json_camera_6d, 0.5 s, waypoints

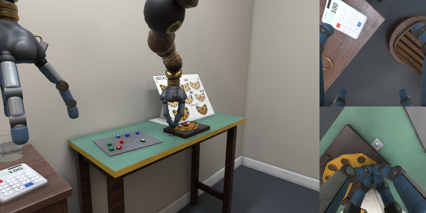R 66 77 1001, 0 98 20, -70 -14 70, 5, tips 0 -13 181, 13 0 181, 0 12 181, -12 0 181. L -282 25 394, 1 98 19, 78 -13 62, 195, tips 0 110 179, 110 0 179, 0 -110 179, -110 0 179. Camera 323, 0 -98 -20
{"right": {"position": [0.066, 0.077, 1.001], "rotation": [-0.717, 0.142, -0.682, -0.697, -0.140, 0.704], "gripper": 0.005, "thumb": [0.000, -0.013, 0.181], "index": [0.013, 0.000, 0.181], "middle": [0.000, 0.012, 0.181], "ring": [-0.012, 0.000, 0.181]}, "left": {"position": [-0.282, 0.025, 0.394], "rotation": [-0.630, -0.147, 0.763, 0.777, -0.126, 0.617], "gripper": 0.195, "thumb": [0.000, 0.110, 0.179], "index": [0.110, 0.000, 0.179], "middle": [0.000, -0.110, 0.179], "ring": [-0.110, 0.000, 0.179]}}

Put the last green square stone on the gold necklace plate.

{"right": {"position": [-0.086, 0.089, 0.877], "rotation": [-0.705, 0.144, -0.694, -0.709, -0.136, 0.692], "gripper": 0.023, "thumb": [0.000, -0.021, 0.179], "index": [0.021, 0.000, 0.179], "middle": [0.000, 0.021, 0.180], "ring": [-0.021, 0.000, 0.179]}, "left": {"position": [-0.282, 0.025, 0.392], "rotation": [-0.630, -0.147, 0.763, 0.777, -0.126, 0.617], "gripper": 0.195, "thumb": [0.000, 0.110, 0.179], "index": [0.110, 0.000, 0.179], "middle": [0.000, -0.110, 0.179], "ring": [-0.110, 0.000, 0.179]}}
